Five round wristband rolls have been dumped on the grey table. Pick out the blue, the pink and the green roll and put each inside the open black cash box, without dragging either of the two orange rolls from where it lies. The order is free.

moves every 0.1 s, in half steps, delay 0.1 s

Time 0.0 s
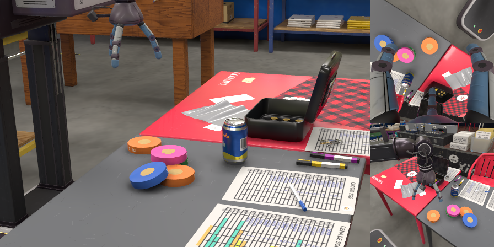C519 R460593662500600500535500594142t500418647i571541647m429541647e450532684

hold
R508500491497502499500t500506500i495497500m505497500
R519500475492508494500t500512500i490494500m510494500
R535498453484514490500t500511500i490494500m510494500
R549496436477520487500t500509499i491495499m509495499
R558492425474522485500t500506500i497498500m503498500
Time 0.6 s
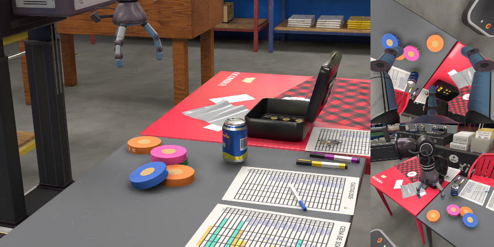C519 R464593656504600494541504591124t500430647i560535647m440535647e451532683

R562490419474524483500t500501500i500501500m500501500
R559488424475522483500t500505502i486492501m514492501
R552486433477520482500t500497500i498499500m502499500
R540488447482516485500t500502500i497498500m503498500
R529490461488512489500t500500499i506503499m494503499
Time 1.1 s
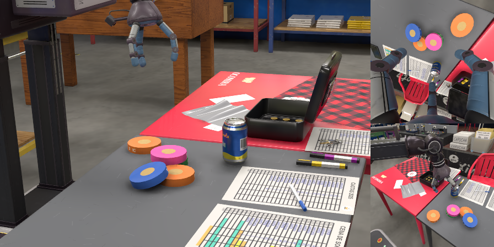C519 R478590638513595473557515581108t500434648i552530648m448530648e458532678

R517494475494506494500t500501499
R509496489
hold
hold
hold
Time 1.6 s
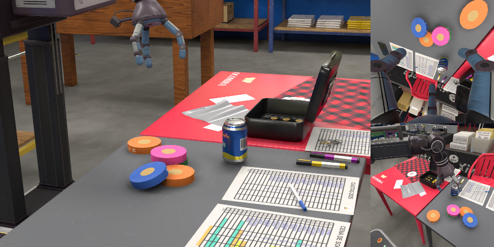C519 R481589634516594469561515578115t500434646i557533647m443533647e460532675

hold
R500506500e499508503
R500518500e499520503
R500534500e499534503
R500548500e500544500
R500560500e501552497
R500566500e503554495
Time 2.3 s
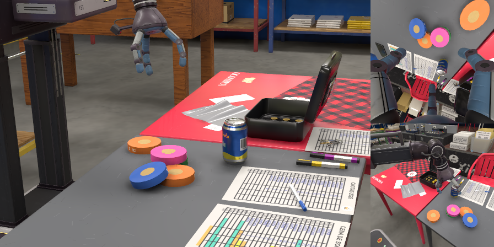C519 R481596634516594469561515578115t500434646i557533647m443533647e460537675

R500566500e503552495
R500562500e500552500
R500564500e500552500
R500562500e500552500
R500564500e500552500
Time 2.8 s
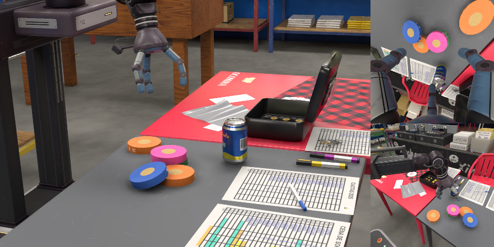C519 R481610634515594471560515578115t500434646i557533647m443533647e460552675

R500562500e499552503
R500562500e501552502
R500562500e500552500
R500562500e500552500
R500562500e500552500
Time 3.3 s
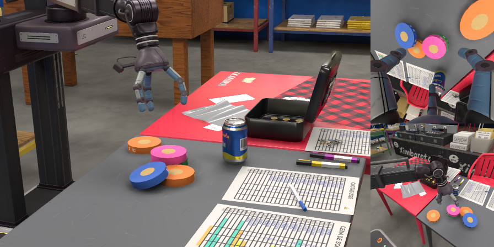C519 R481622634515594470560515578115t500434646i557533647m443533647e460564675

R500556500e499552503
R500548500e496550508
R500532500e498534507
hold
hold
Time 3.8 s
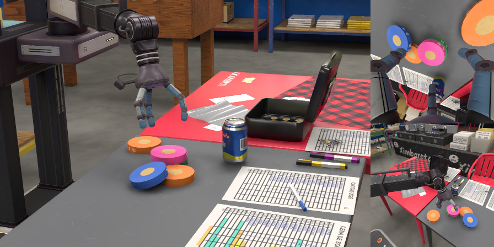C519 R481631634516594469561515578115t500434646i557533647m443533647e460574675

hold
R504506492508502504500
R512512484515502508500
R520518472525500513500
R523518467533500517500
R523514467535500518500
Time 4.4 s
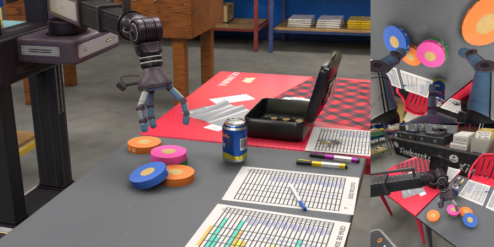C519 R482633632512597477561512579115t500434646i557533647m443533647e464574669

R522508470530500515500
R516504478523500512500
R510500486515500508500
R506500494510500505500
R503500497
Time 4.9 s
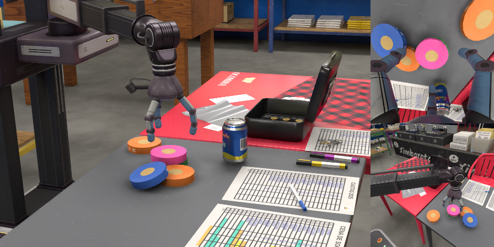C519 R486635626501600499560501580115t500434646i557533647m443533647e475574649

hold
hold
hold
hold
R500510500e499510503
R500526500e499526503
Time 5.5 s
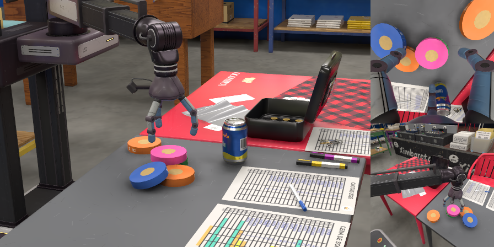C519 R486635626500600500560500580115t500434646i557533647m443533647e475574648

R500546500e499542503
R500558500e501550502
R500562500e501554502
R500558500e501552502
R500546500e500546500
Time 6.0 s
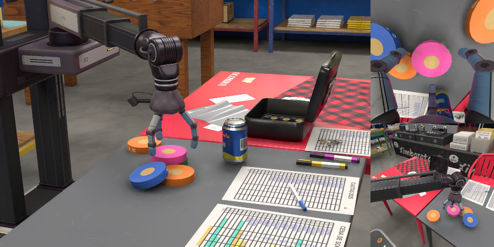C519 R486647626500600500560500580115t500434646i557533647m443533647e475585648

hold
hold
hold
Rt500505500i498499500m502499500
Rt500511500i493496500m507496500
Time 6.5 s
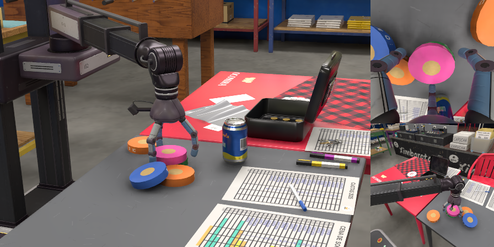C519 R486650626500600500560500580114t500435646i556533647m444532647e475588648

Rt500513500i490494500m510494500
Ri490494500m510494500
Rt500501500i491495500m509495500
Rt500496500i496498500m504498500
Rt500502501i490494500m510494500
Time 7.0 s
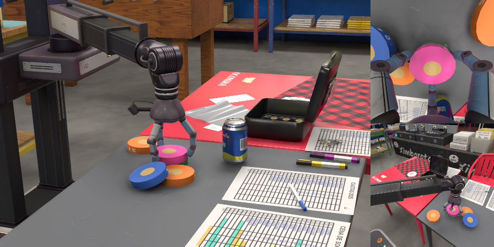C519 R486650626500600500560500580093t500446646i547527647m453527647e475588648

Rt500509500i483491498m517491498
Rt500510500
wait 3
R500496500
R500482500e500484500
R500464500e500466500
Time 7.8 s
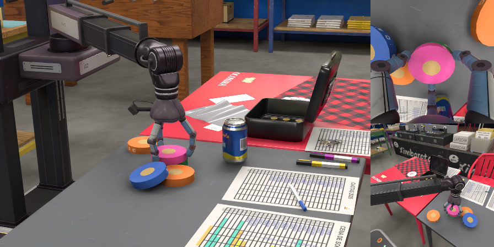C519 R486649626500600500560500580090t500445647i546525647m454525647e475588648

R500446500e500452500
R500438500e500448500
R500438500e501446502
R500446500e501448502
R500462500e501462502
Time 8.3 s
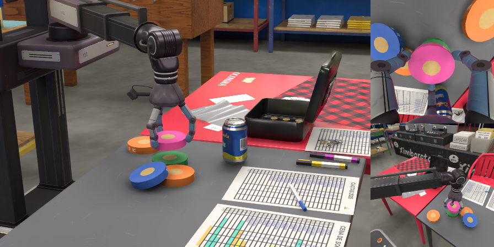C519 R486638626500600500560500580090t500445647i546525647m454525647e475578648

hold
hold
hold
hold
hold
R510498511492498496500
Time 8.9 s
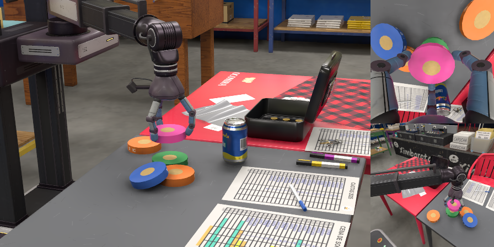C519 R486635626500600500560500580090t500445647i546525647m454525647e475573648

R523498524484498490500
R541494543474496485500
R554490556469496481500
R566484567466494479500
R575480577468494479500
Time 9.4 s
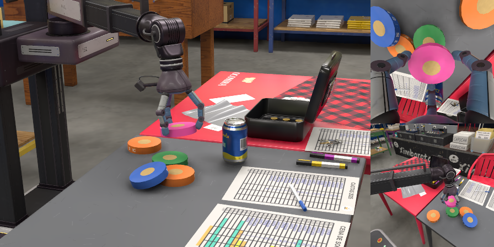C519 R495634633509598484558508581090t500445647i546525647m454525647e476573662

R583484582477492482500
R588490585487492487500
R592496584495492491500
R592498584500492494500i483493498m516494498
R593498586503492495500
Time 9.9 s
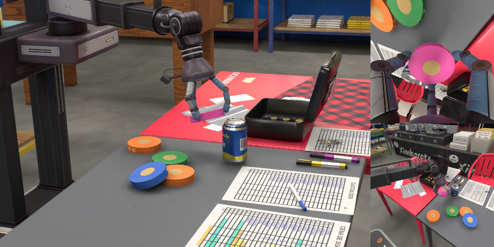C519 R517631654522593472554512583090t500445647i546525647m454525647e488573690

R593500586503492497500
R593500586503492497500
R592500584503490497500
R590500584503490497500
R590500584503490497500
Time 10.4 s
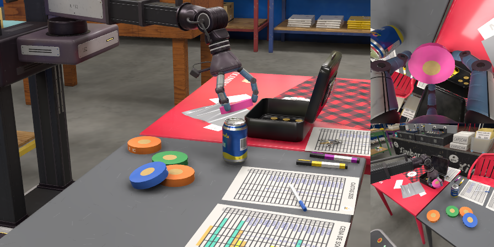C519 R538631673526593476548509587090t500446647i546525647m454525647e504573705

R593500586503492497500
R593500586504492499500
R592506584510492505500
R592512582515492514500
R587516573521492525500
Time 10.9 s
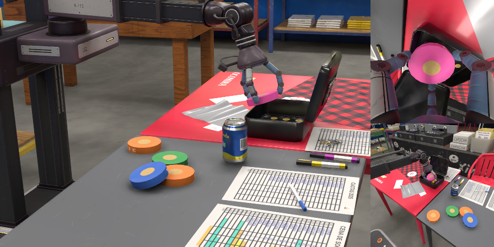C519 R559632693525595483543505590090t500446647i546525647m454525647e524573718

R578516567523494531500
R563512553521494531500
R550508543517496528500
R535504529513498521500
R525502519509498514500
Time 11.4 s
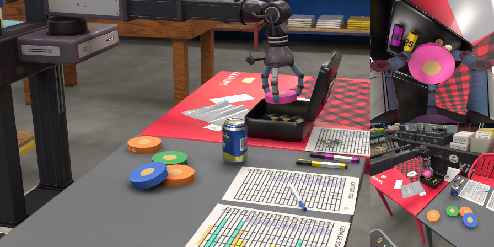C519 R573635705503600497539501592090t500446647i546525647m454525647e549573719

R514502510
R506500504503498503500
hold
hold
hold
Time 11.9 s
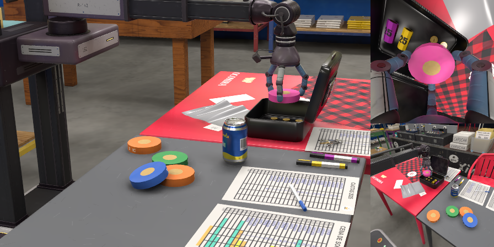C519 R575635707500600500537500593090t500446647i546525647m454525647e553573719

R500502500
R500510500e500512500
R500526500e500526500
R500544500e500540500
R500558500e500550500
R500566500e500554500
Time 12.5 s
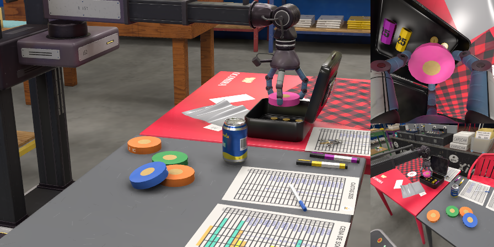C519 R575640707500600500537500593090t500446647i546525647m454525647e553580719

R500564500e500552500
R500562500e500552500
R500552500e500552500
R500536500e500536500
hold
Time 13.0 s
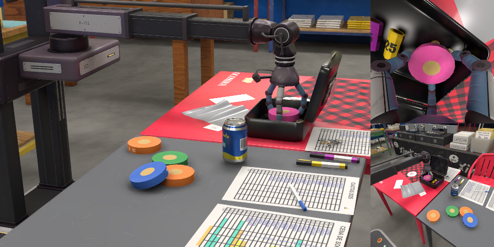C519 R575651707500600500538500593090t500446647i546525647m454525647e553590719

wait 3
Rt500508500i485494499m515494499
Rt500503500i493497500m507497500
Rt500499500i501500500m499500500
Rt500499500i501500500
Rt500498500i501501500m499501500
Rt500498500i501501500m499501500
Rt500496500i503502500m497502500
Rt500495500i505504500m494504500
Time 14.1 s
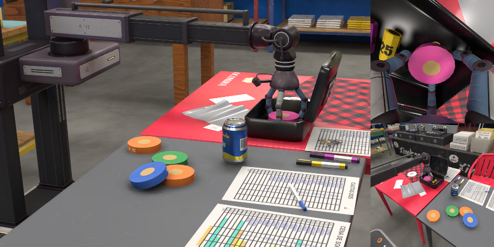C519 R575653707500600500537500593095t500443647i548526647m452526647e553592719

Rt500497500m495504500
Rm497503500
hold
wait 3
R500498500
R500488500e500488500
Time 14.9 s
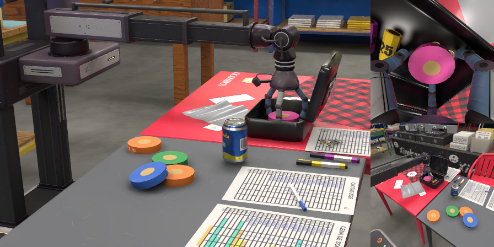C519 R575653707500600500538500593105t500439647i553530647m447530647e553592719

R500470500e500470500
R500452500e500456500
R500438500e500448500
R500432500e500446500
R500434500e500448500
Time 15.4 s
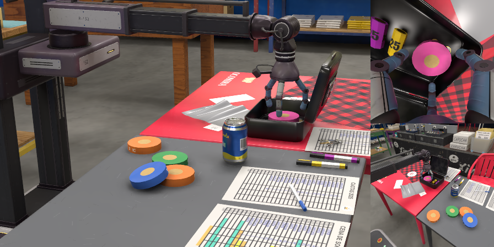C519 R575644707500600500537500593105t500439647i553530647m447530647e553582719

R500438500e500448500
R500450500e500450500
hold
hold
hold
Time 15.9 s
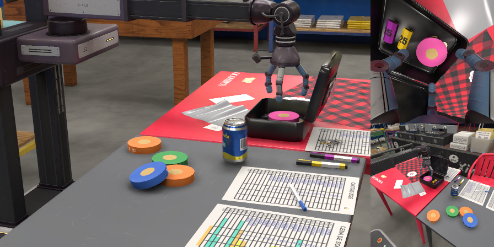C519 R575635707500600500537500593105t500439647i553530647m447530647e553573719

hold
hold
R485498492496502493500t500498500i502502500m499501500
R467498483491502484500t500495500i504503500m496503500
R443494472486502475500
R427490463481502468500
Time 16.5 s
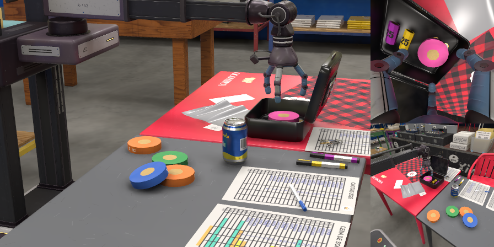C519 R571635705506600496538501592111t500436647i555532647m445532647e543574720

R411484453477504468500
R402480443477506469500
R397484436481506479500
R398490430487506487500
R398496426492506496500
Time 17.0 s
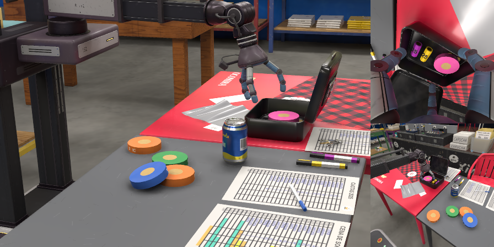C519 R551632692527594481542507590115t500434647i556533647m443533647e512574718

R401498423494506502500
R403500420496506506500
R404500418496506506500
R405500415497506505500
R409500414497506503500
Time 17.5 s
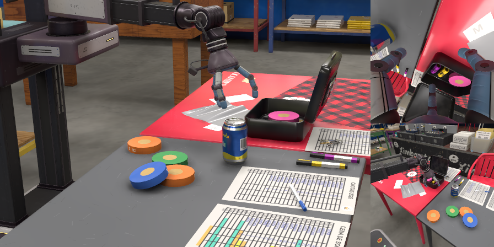C519 R528631674525594476546511588115t500434647i556533647m443533647e493574705

R412500411497506503500
R415500408495506504500
R417500405496506506500
R421500404496506506500
R422498401497506503500
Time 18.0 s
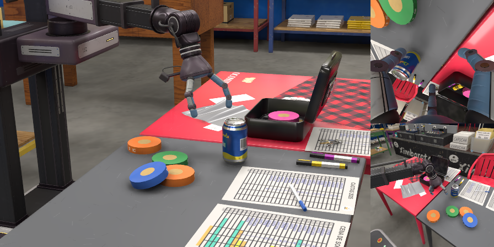C519 R508631653521594472550514586115t500434647i556533647m443533647e479574688

R426498400497506503500
R429498397497508503500
R433500396497508503500
R434500393
R436502393502504499500
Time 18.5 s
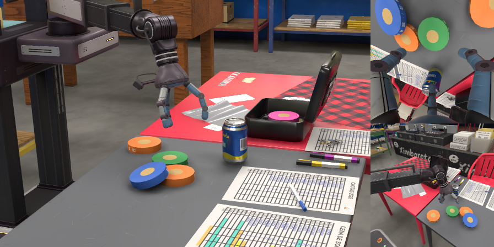C519 R491631629517594469554517583115t500434647i556533647m443533647e467573668

R440508391516502497500
R447512393527502493500
R454512403536500488500
R463506417538498488500
R470502434536498488500
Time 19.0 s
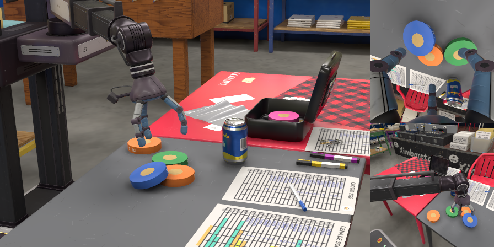C519 R479633608521596483555503583115t500434647i556533647m443533647e457573642

R476496447532498490500
R483496461525498492500
R489494474517498494500
R496498487
hold
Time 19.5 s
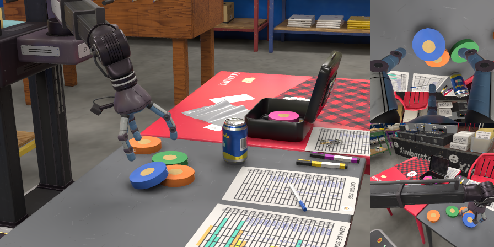C519 R474632597529596506553479582115t500434647i556533647m443533647e449573616

hold
hold
R500510500e500510500
R500526500e500526500
R500544500e500542500
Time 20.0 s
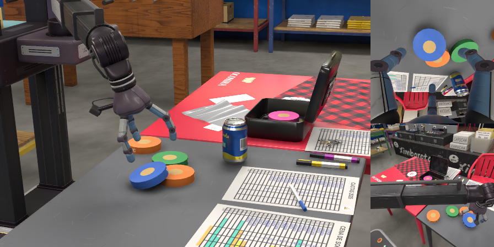C519 R474634596529596507553478582115t500434647i556533647m443533647e449575616

R500558500e502550499
R500566500e506554500
R500566500e504552501
R500564500e502552499
R500558500e497552499
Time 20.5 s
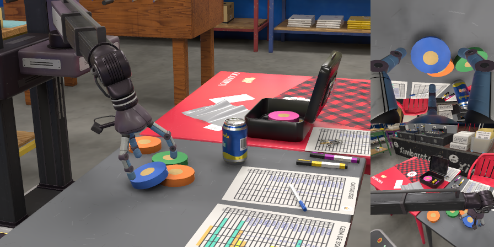C519 R474645596527596506553479582115t500434647i556533647m443533647e450585617

R500542500e495546497
hold
R500506500
hold
hold
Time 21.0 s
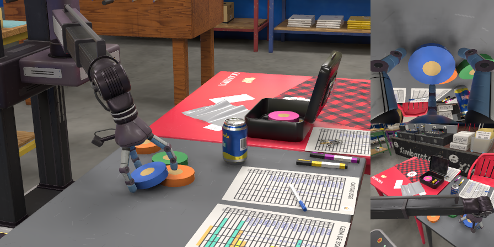C519 R474652596529596507553478582115t500434647i556533647m443533647e449593616

hold
Rt500505500i496498500m503498500
Rt500511500i492495500m508495500
Rt500512500i490494500m510494500
Ri490494500m510494500
Rt500504500i496498500m509495500
Rt500491500i500501500m504498500
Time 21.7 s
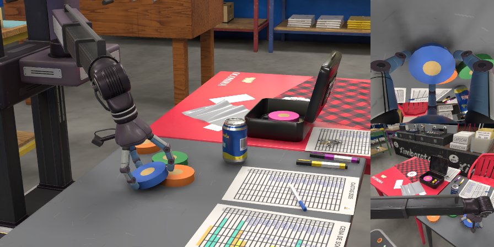C519 R474652596529596507553478582093t500445647i547527647m453527647e449593616

Rt500497500i494497500m505497500
Rt500504500i487493499m512493499
Rt500513499i480489497m518490497
hold
Ri483491498
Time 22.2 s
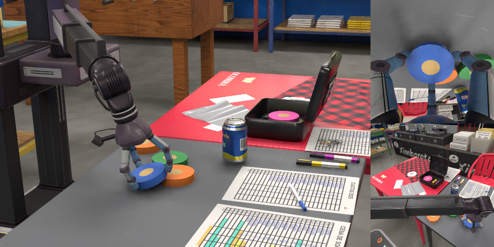C519 R474652596529596507553478582089t500443647i545525646m456524647e449593616

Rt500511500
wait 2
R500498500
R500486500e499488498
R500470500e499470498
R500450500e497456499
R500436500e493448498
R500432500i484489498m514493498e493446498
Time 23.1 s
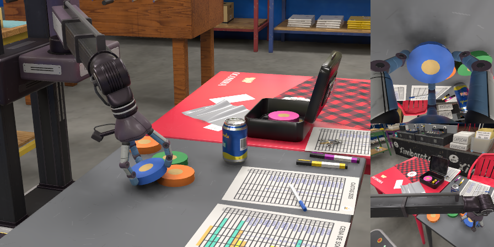C519 R474646596529595507553478582089t500442647i544527646m458523646e449586616

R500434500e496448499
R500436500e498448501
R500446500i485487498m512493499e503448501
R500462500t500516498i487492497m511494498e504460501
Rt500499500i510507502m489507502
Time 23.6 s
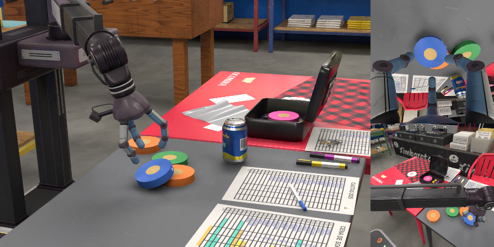C519 R474633596529595507553478582061t500454647i530516645m470517645e449574616

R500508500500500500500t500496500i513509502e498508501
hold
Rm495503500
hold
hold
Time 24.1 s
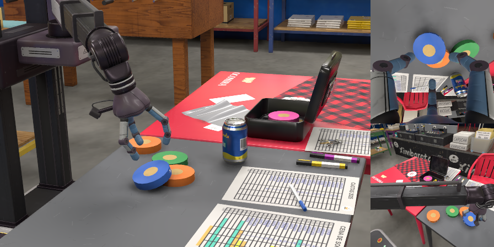C519 R474634596529595507553478582079t500452647i541523646m459524647e449575616

R502500499500496500500t500496500i503502500m497502500
R502500499502490499500t500491500i508505500m492505500
R504500499501482497500t500486500i512508500m487507500
R506498498501478497500t500486500i513508500m487507500
R508498498501476497500
